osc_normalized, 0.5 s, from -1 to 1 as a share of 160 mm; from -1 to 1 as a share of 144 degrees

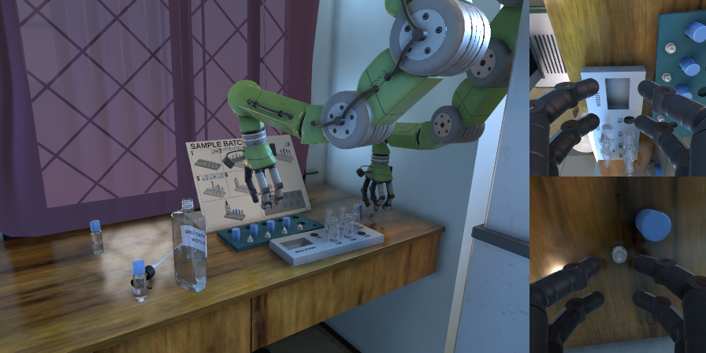R 517 -282 797, 0 -1 -100, 100 -10 0, 27, tips 18 -22 146, 18 21 147, -18 22 146, -18 -22 146. L 418 220 920, -1 -21 -98, 100 -5 0, 34, tips 18 25 147, 18 -25 147, -18 -25 146, -18 25 146. Base. Camera -347 646 1206, 85 -47 -25, -48 -88 1

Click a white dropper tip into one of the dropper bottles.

[0.008, -0.006, -0.130, 0.000, 0.000, 0.000, 0.73, 0.000, 0.024, 0.002, 0.000, -0.039, 0.001, 0.000, -0.022, 0.001, 0.000, 0.022, 0.001, 0.002, -0.001, -0.001, 0.000, 0.000, 0.000, 0.47, 0.000, 0.000, 0.000, 0.000, 0.000, 0.000, 0.000, 0.000, 0.000, 0.000, 0.000, 0.000, 0.000, 0.000, 0.000]
